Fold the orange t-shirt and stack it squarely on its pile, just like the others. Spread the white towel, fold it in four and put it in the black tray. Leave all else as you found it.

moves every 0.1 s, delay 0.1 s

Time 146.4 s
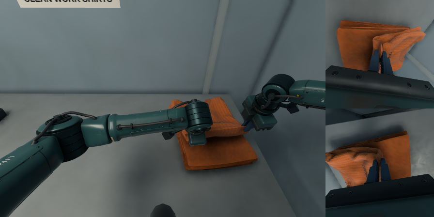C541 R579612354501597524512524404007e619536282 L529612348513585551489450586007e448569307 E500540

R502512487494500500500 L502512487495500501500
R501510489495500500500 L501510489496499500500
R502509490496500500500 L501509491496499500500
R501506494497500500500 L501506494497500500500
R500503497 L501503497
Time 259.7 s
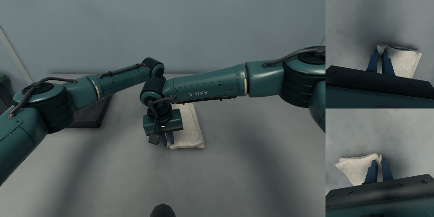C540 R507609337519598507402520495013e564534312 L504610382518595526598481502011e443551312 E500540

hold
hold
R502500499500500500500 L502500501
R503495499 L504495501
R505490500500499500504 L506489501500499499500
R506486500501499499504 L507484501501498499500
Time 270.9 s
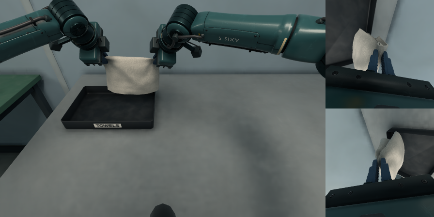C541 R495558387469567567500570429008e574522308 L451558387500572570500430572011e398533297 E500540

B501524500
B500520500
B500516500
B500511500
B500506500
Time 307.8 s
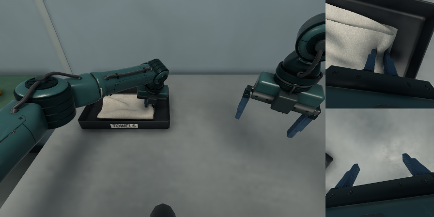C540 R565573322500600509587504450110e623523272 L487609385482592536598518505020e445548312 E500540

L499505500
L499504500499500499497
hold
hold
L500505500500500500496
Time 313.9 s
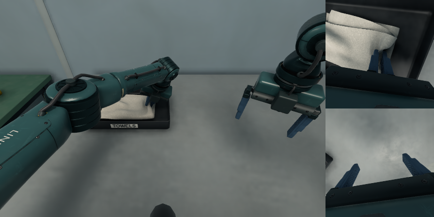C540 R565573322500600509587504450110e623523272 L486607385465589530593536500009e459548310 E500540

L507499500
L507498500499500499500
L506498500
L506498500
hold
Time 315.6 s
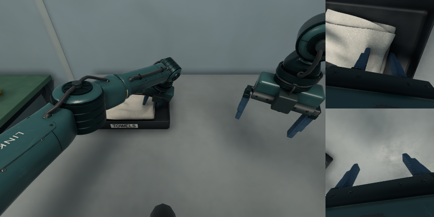C541 R565573322500600509587504450110e623523272 L488608385466589530593536500048e462549309 E500540

L500502500
L500502500
L500502500
L500503500
hold
L500502500
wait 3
L499502500500500501497
L498502500
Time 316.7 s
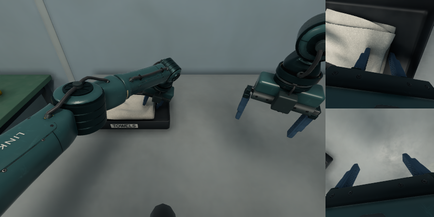C540 R565573322500600509587504450110e623523272 L488608385466589530593536500048e462549309 E500540

L497502500500500500497
L496503500
L496502500500500500497
L495503500
L496502500499500501497
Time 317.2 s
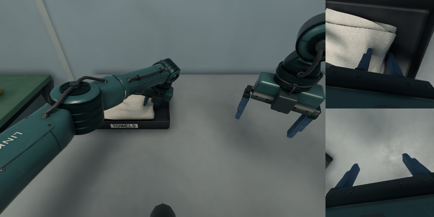C540 R565573322500600509587504450110e623523272 L488609385466589530594535500039e460549310 E500540

L495503500
L496503501500500501497
L496503501
L497502501500500501497
hold
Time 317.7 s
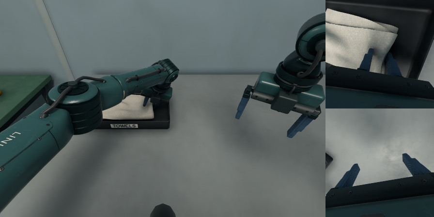C540 R565573322500600509587504450110e623523272 L487609385466589530594535500033e459549310 E500540

L498502500500499500497
hold
L499502500500500500500
hold
L499502500500500500497
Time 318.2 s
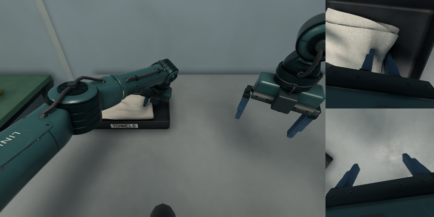C540 R565573322500600509587504450110e623523272 L486609385466589530593536500028e459549310 E500540

L498502500500500500508
L498502500500500500497
hold
L498503500500500500497
L497503500
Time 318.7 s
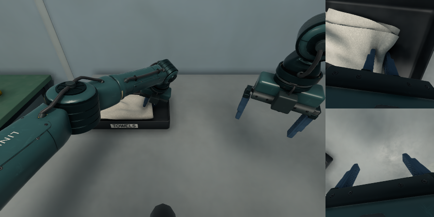C540 R565573322500600509587504450110e623523272 L486609385466589530593536500023e458549310 E500540

hold
L497504501499500500497
L497504501
hold
hold
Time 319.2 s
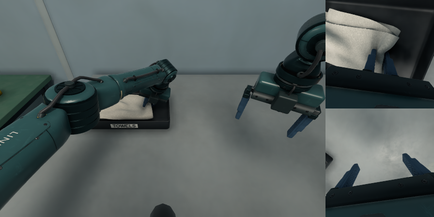C540 R565573322500600509587504450110e623523272 L485609385465589530593536500019e458549310 E500540

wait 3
L498504500500500500495
hold
hold
L499504501500500499495
hold
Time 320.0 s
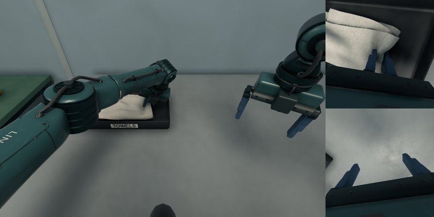C540 R565573322500600509587504450110e623523272 L485609385465589530593537500017e457549311 E500540

hold
hold
L498500500499500499495
L497495500498500498500
L495490500497499498505
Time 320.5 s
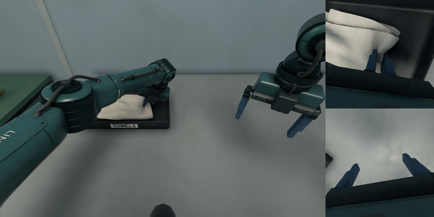C540 R565573322500600509587504450110e623523272 L484608385466589529593535500015e456549311 E500540

L494485500497499497505
L493481500498499496505
L491479501498500496500
L490479500498500496505
L490479500498499496500
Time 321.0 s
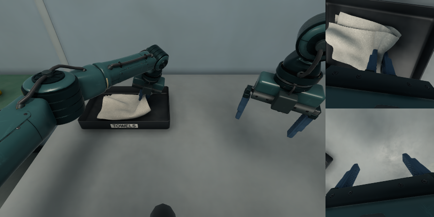C540 R565573322500600509587504450110e623523272 L480600385472593525596530499013e451545312 E500540

L489479500498499496500
L488481500498499496500
L488483500498500496500
L490486500498500497500
L492490500498499497500
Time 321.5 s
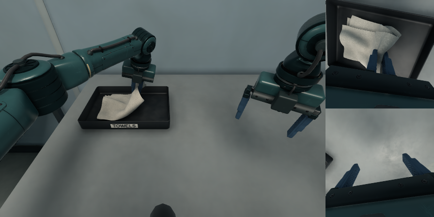C541 R565573322500600509587504450110e623523272 L474590385478595521597523499013e443540312 E500540

L494493500
L496496500500500499500
hold
hold
hold
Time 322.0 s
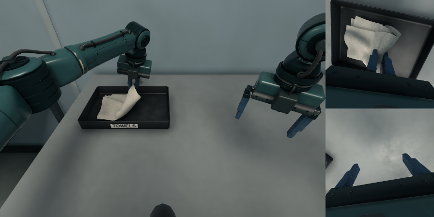C541 R565573322500600509587504450110e623523272 L472587385480596520598521500013e440538312 E500540

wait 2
L497496500500500499500
L493491500
L487485500501500498500
L485482499502500497500e478489497
L482479499502500496500
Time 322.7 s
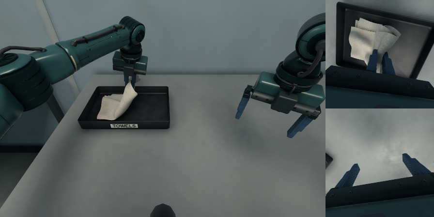C541 R565573322500600509587504450110e623523272 L468583385482596521598519500013e437537312 E500540

L481477500501501496500
L480477500501501496500
L481478500502500496500
L481478500502500497500
L480477500502500497500
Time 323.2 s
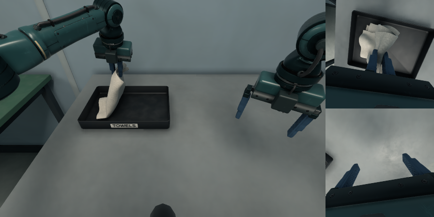C541 R565573322500600509587504450110e623523272 L458571385488596525599512500013e425531309 E500540

L480477500501500497500
L480478500501500497500
L480478500501500497500
L481479500501500497500
L482480500500500497500
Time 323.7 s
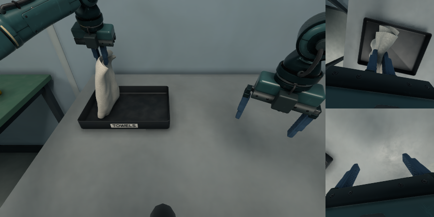C541 R565573322500600509587504450110e623523272 L448559385493596527600507500013e417527306 E500540

L485483500500500497500
L488488500
L492491500501500499500
L496495500
hold
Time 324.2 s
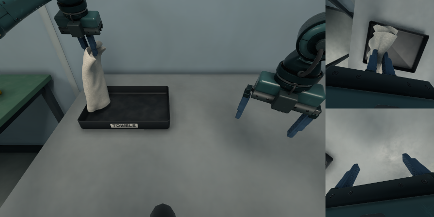C541 R565573322500600509587504450110e623523272 L441552385496596528600504500013e414524305 E500540

hold
hold
hold
hold
hold
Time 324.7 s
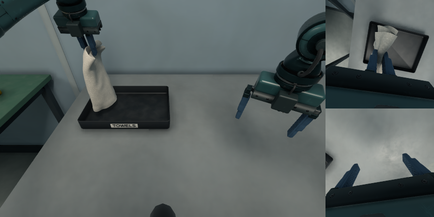C541 R565573322500600509587504450110e623523272 L441552385496596528600504500013e414524304 E500540

hold
hold
hold
hold
hold
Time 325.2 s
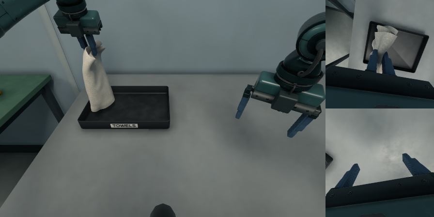C541 R565573322500600509587504450110e623523272 L441552385496596528600504500013e414524304 E500540

hold
hold
hold
hold
hold
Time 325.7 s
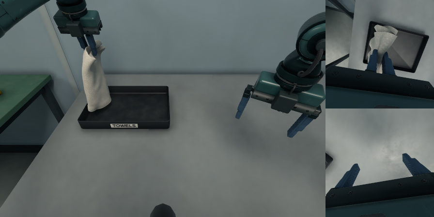C541 R565573322500600509587504450110e623523272 L441552385496596528600504500013e414524304 E500540

hold
hold
hold
hold
hold
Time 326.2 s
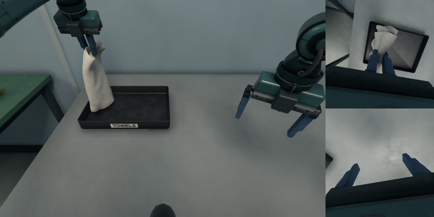C541 R565573322500600509587504450110e623523272 L441552385496596528600504500013e414524304 E500540

hold
hold
hold
hold
hold
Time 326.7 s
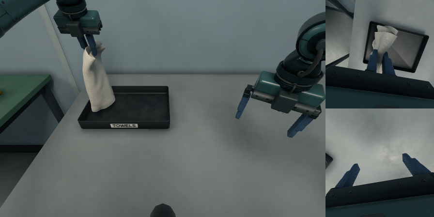C541 R565573322500600509587504450110e623523272 L441552385496596528600504500013e414524304 E500540

hold
hold
hold
L510490500
L523481500
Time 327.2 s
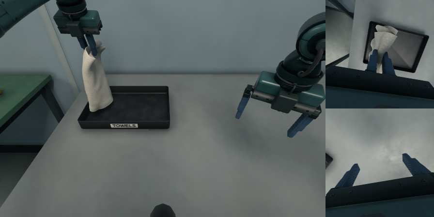C541 R565573322500600509587504450110e623523272 L441552385496596528600504500013e414524304 E500540

L547477500e536483508
L554481500e541483507
L502489500e505492499
L448497500e469500491
L482501500500500498500
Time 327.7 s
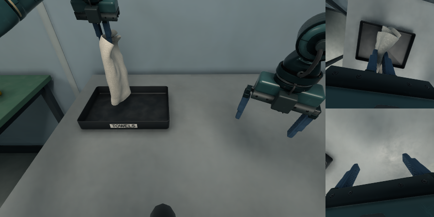C541 R564574322500600509587504450110e623523272 L451543385495596528600505500013e426518307 E500540

L547500500
L521499500
L455500500
L477501500
L548501500
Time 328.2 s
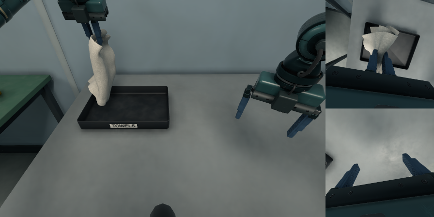C540 R565573322500600509587504450110e624523272 L445543385497596528600503501013e422519306 E500540

L546501499e524496506
L491504499e489500498
L466504500
hold
hold
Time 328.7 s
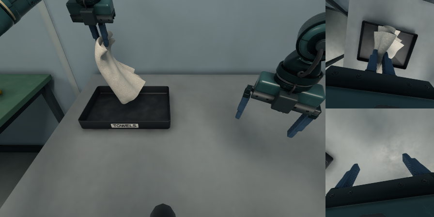C540 R565573322501600509587504450110e624523272 L452545385498596528600503500013e424519306 E500540

hold
hold
hold
hold
hold
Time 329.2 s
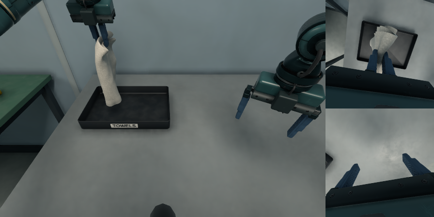C541 R565573322500600509587504450110e623523272 L453545385497596528600503500013e423519306 E500540

hold
hold
hold
hold
hold
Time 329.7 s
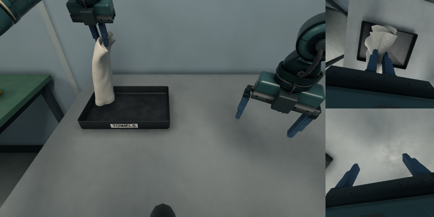C541 R565573322500600509587504450110e623523272 L453545385497596528600503500013e423519306 E500540

hold
hold
hold
hold
hold
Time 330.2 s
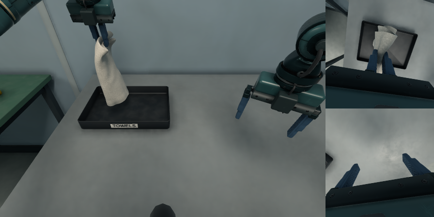C541 R565573322500600509587504450110e623523272 L453545385497596528600503500013e423519306 E500540

hold
hold
hold
hold
hold
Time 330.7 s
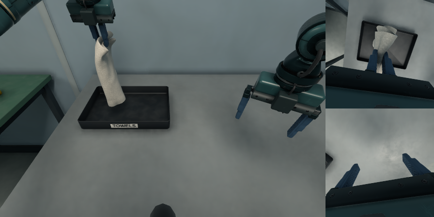C541 R565573322500600509587504450110e623523272 L453545385497596528600503500013e423519306 E500540

hold
hold
hold
hold
hold
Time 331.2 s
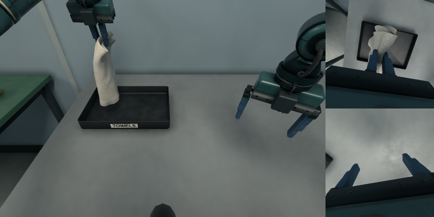C541 R565573322500600509587504450110e623523272 L453545385497596528600503500013e423519306 E500540

hold
hold
hold
hold
hold
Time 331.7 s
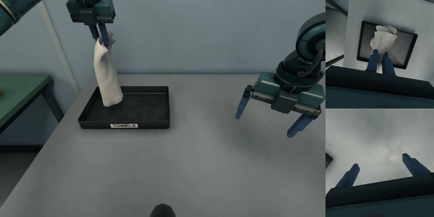C541 R565573322500600509587504450110e623523272 L453545385497596528600503500013e423519306 E500540

hold
hold
hold
hold
hold
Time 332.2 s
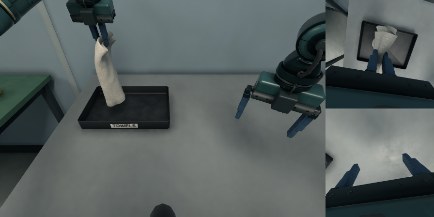C541 R565573322500600509587504450110e623523272 L453545385497596528600503500013e423519306 E500540

hold
hold
hold
hold
hold
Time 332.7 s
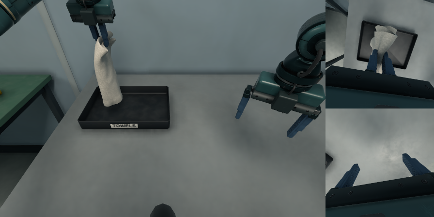C541 R565573322500600509587504450110e623523272 L453545385497596528600503500013e423519306 E500540

hold
hold
hold
hold
hold
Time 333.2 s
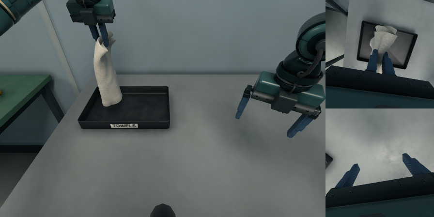C541 R565573322500600509587504450110e623523272 L453545385497596528600503500013e423519306 E500540

L498499494
L497499487
L495498480
L494498474
L493498470499500500500
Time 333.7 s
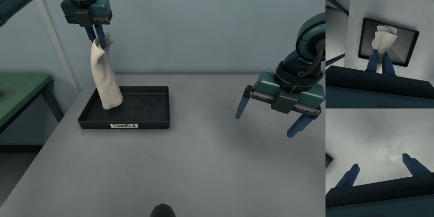C541 R565573322500600509587504450110e623523272 L451544379497596528600503500013e417520305 E500540

L493499468
L494500468
L494500468e476501486
L494500467e477500485
L495500466e479501486
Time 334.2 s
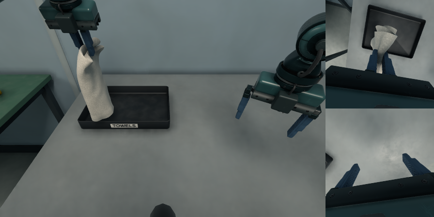C541 R565573322500600508587504450110e623523272 L448544362496596528600504500013e403521298 E500540

L495501465e479500484
L494503463498500500500e478495480
L494504463e479497480
L495505464e481501482
L496507467
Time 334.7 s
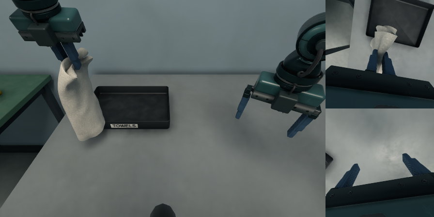C540 R565573322500600509587504450110e623523272 L445545344496596527600504500013e391521288 E500540

L497507470498500500500
L499510476
L502513482499500501500
L507520486499501502500
L511527488499500503500
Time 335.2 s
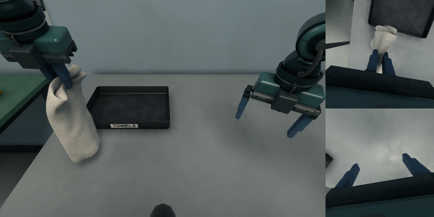C541 R565573322500600509587504450110e624523272 L444551330495596526600505500013e384524282 E500540

L515531492500500503500
L517530495500500503500
L518527498500500503500e511503513
L519525499500500504500
L522522500500500504500
